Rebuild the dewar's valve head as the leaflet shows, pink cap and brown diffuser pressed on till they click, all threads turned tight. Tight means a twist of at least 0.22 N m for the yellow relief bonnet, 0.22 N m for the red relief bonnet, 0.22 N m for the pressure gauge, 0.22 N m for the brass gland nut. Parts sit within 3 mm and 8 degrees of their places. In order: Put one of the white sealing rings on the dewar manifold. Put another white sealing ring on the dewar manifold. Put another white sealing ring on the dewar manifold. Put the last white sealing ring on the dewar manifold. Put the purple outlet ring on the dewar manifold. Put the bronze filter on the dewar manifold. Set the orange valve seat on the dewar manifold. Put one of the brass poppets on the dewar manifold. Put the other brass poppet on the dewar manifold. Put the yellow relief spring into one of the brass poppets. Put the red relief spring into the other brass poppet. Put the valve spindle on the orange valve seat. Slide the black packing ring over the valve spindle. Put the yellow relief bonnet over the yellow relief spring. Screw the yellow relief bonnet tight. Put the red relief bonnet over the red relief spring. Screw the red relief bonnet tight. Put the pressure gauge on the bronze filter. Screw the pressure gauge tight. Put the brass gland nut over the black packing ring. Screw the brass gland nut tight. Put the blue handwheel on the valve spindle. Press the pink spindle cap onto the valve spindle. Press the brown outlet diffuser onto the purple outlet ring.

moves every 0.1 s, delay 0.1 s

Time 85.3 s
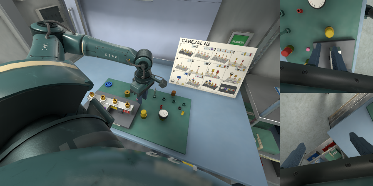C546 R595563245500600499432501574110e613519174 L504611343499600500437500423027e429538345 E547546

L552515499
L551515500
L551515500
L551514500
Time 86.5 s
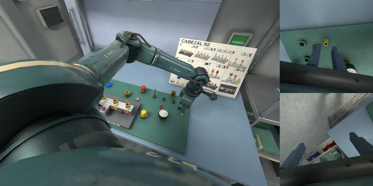C546 R595564245500600499432500574110e613519174 L557628342499600499437499423027e487547348 E547546

hold
hold
L500504501
L500510500
L500514500
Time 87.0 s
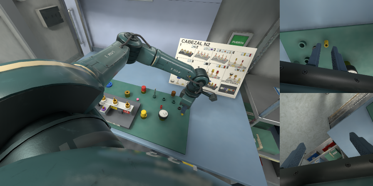C546 R595564245500600500432500574110e613519174 L557629343500600500437500423027e488547348 E547546

L500514500
L500511500
L500508500
hold
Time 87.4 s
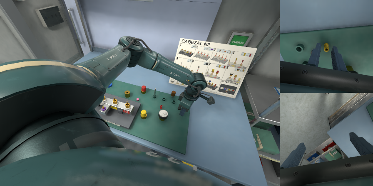C546 R595564245500600500432500574110e613519174 L557635342500600500437499422027e489550347 E547546

hold
hold
L500500499500500500481
hold
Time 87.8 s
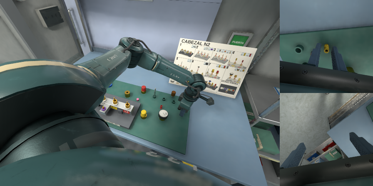C546 R595564245500600500432500574110e613519174 L557636343500600500437500423027e489551347 E547546

L500500500
hold
hold
hold
L500496500
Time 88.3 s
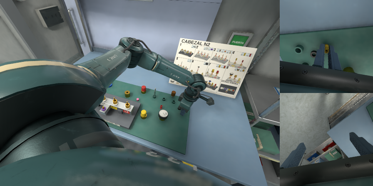C546 R595564245500600500432500574110e613519174 L557636342500600500437500423011e489551347 E547546

L500489500
L493481501
L480475502
L466475503
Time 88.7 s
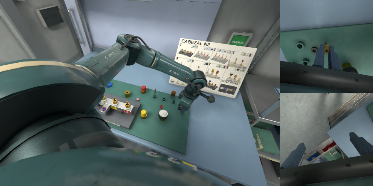C546 R595564245500600500432500574110e613519174 L555630343500600500437500423010e487549348 E547546

L457478504
L452481504
L450482504
L449484504
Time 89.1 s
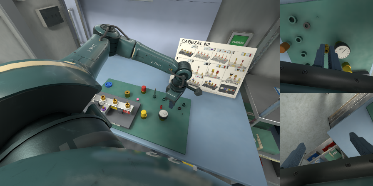C546 R595564245500600500432500574110e613519174 L537621344500600500437500423010e469542352 E547546

L448485503
L448486503
L449485504
L449486504
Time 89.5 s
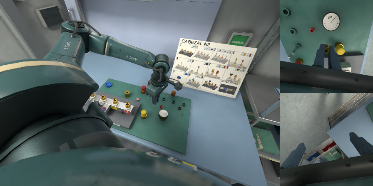C546 R595564245500600500432500574110e613519174 L515615346500600500437500423010e446539351 E547546

L449486504
L448486504
L448487504
L449488504
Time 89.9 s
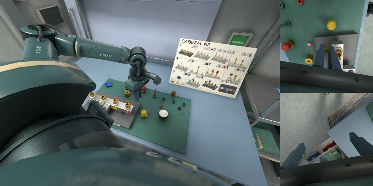C546 R595564245500600500432500574110e613519174 L494609347501600500437501423010e423539342 E547546

L449489503e456510460
L452491503e462512461
L458494503e471512465
L469498502
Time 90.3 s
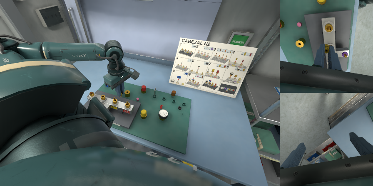C546 R595563245500600500432500574110e613519174 L473604349501600500436501423010e404543326 E547546

L482505501
L492507501
hold
hold
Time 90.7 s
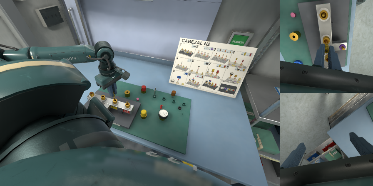C546 R595563245500600500432500574110e613519174 L466606349500600500436500423010e398544318 E547546

hold
L500503500
L500507500
L500509500
L501510500
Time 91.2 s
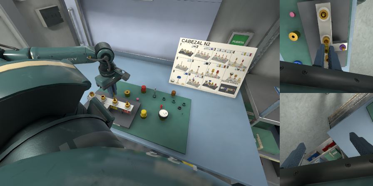C546 R595563245500600500432500574110e613519174 L466607349500600500436500423010e399544318 E547546

L501510500
L500510500
L500508500
L500507499
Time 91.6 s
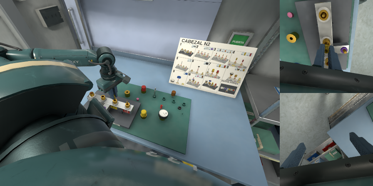C546 R595563245500600500432500574110e613519174 L467611349500600500437500423010e399544319 E547546

L500507500
L499507500
hold
hold
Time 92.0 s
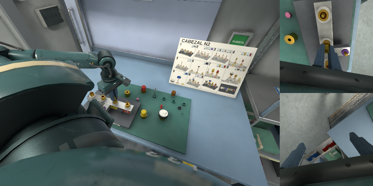C546 R595563245500600500432500574110e613519174 L467614349500600500437500423010e399543320 E547546

hold
L501502500
L501504500500500500511
L500504500
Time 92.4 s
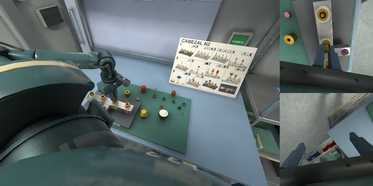C546 R595563245500600500432500574110e613519174 L467615349500600500437500423010e399543320 E547546

hold
hold
L500499500
L500493500
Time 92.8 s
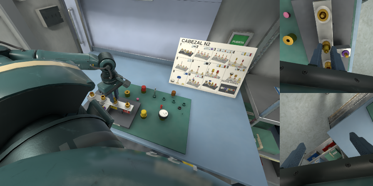C546 R595563245500600500432500574110e613519174 L467616349500600500437500423021e400543320 E547546

L502485500
L508480501
L516479502500500500506
L531487502
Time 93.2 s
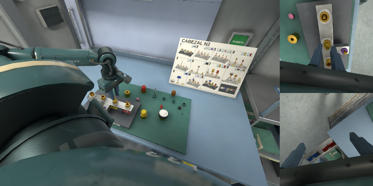C546 R595563245500600500432500574110e613519174 L469609350500600500437500423022e400543320 E547546

L544496503
L551504504
L551509504
L550514503e548493535
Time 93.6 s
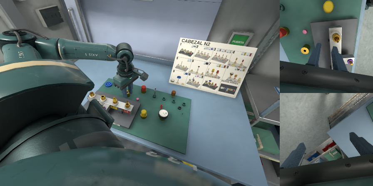C546 R595563245500600500432500574110e613519174 L487608351500600500437500423027e412541334 E547546

Re500500500 L550517503e551492531
L549520503
L548521504
L547522502
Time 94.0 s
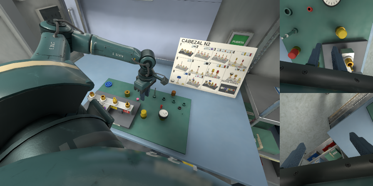C546 R595563245500600500432500574110e613519174 L507615352499600500437499423027e434538347 E547546

L546522502
L540520502
L532518502
L520514502
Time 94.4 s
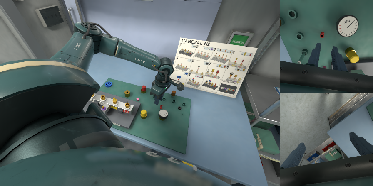C546 R595563245500600500432500574110e613519174 L525624353499600499437499423027e454541352 E547546

L510511501
L503507501
hold
hold
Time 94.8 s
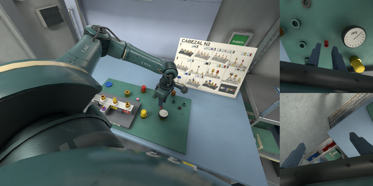C546 R595563245500600500432500574110e613519174 L529628353500600500437499423027e461543353 E547546

hold
L500504500
L500509500
L500514500
L500515500
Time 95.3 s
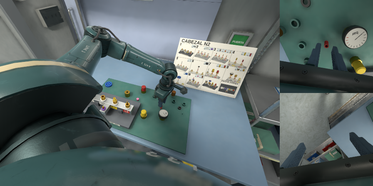C546 R595563245500600500432500574110e613519174 L529630353500600500437500423027e461544353 E547546

L499512499
L500507500
L500504500
hold
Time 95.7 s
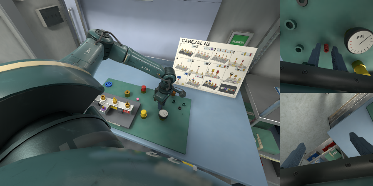C546 R595563245500600500432500574110e613519174 L529635353500600500437500422027e463546352 E547546

hold
L500499500500500500481
hold
L500500500
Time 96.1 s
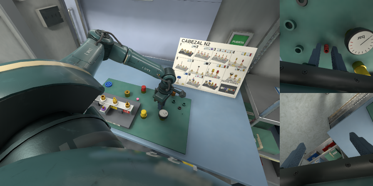C546 R595563245500600500432500574110e613519174 L529635353500600500437500423021e463546352 E547546

hold
L500499500
L500492500e500492501
Re499498500 L497483499500500500497e494489500
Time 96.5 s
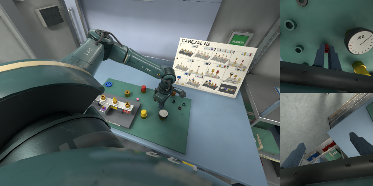C546 R595563245500600500432500574110e613519174 L529635353500600500437500423011e463546352 E547546

L486474497500500500497
L472470494
L460471491
L455472490
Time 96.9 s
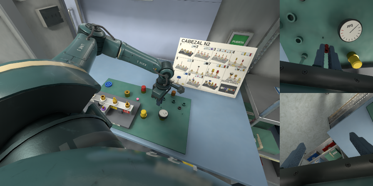C546 R595563245500600500432500574110e613518174 L523626352500600500437500423011e455541352 E547546

L453472489
L452473489
L452473489
L453474489
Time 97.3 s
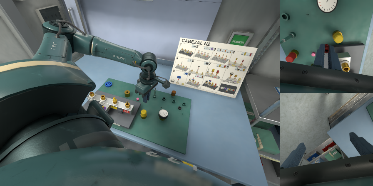C546 R595563245500600500432500574110e613518174 L504614348501600500437501423010e432538346 E547546

L459478490
L466483492
L476493495
L486502498
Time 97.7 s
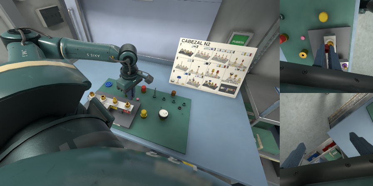C546 R595563245500600500432500574110e613518174 L487605343501600500437501423010e413540335 E547546

L494505499
hold
hold
hold
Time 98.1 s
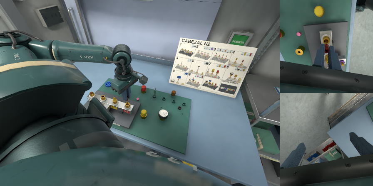C546 R595563245500600500432500574110e613518174 L483605343500600500436500423010e409541332 E547546

L500503501
L500507501
L500509501
L500510500
L500510500
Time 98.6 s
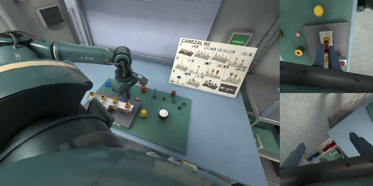C546 R595563245500600500432500574110e613518174 L483608343500600500437500423010e410541332 E547546

L500510500
L501508500
L501507499
L500507500
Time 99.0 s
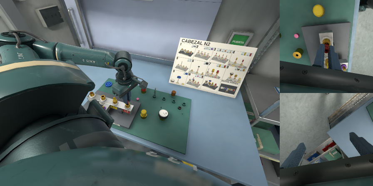C546 R595563245500600500432500574110e613518174 L483612343500600500436500423010e411541333 E547546

L498506501
hold
L499501500
hold
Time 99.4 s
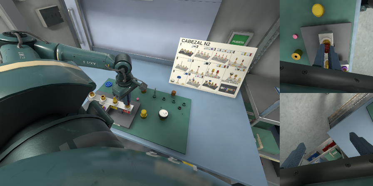C546 R595563245500600500432500574110e613518174 L483614343500600500437500423010e411541333 E547546

hold
L500503500
L501505500500500500511
hold
L500501500
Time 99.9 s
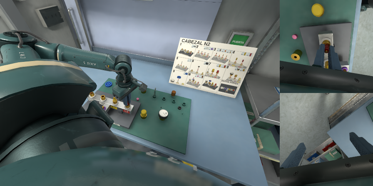C546 R595563245500600500432500574110e613518174 L483615343500600500437500423015e411541333 E547546

hold
L500499500
L500491500
L502483501500500500503
L508479506
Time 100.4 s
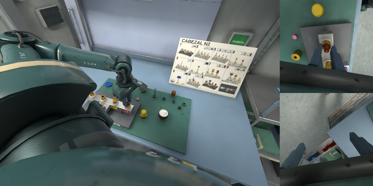C546 R595563245500600500432500574110e613518174 L483614343500600500437500423021e411541333 E547546

L515481512
L527490523
Re500500501 L537500531e539490528
L543506536
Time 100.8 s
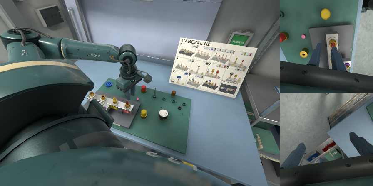C546 R595563245500600500432500574110e613518174 L489607348500600500437500423024e416540337 E547546

L544507537
L543508535
L542508535
L538508532
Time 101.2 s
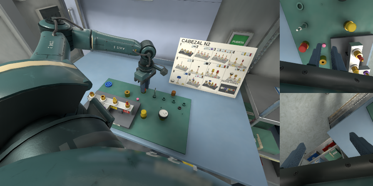C546 R595563245500600500432500574110e613518174 L507610363499600499437499423024e437537348 E547546

L531508526e537499508
L521509517
L511510510
L504507504
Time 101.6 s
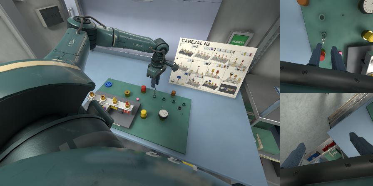C546 R595563245500600500432500574110e613518174 L521613374500600499437499423024e453537352 E547546

hold
L500500500
hold
L499501500
L500507500
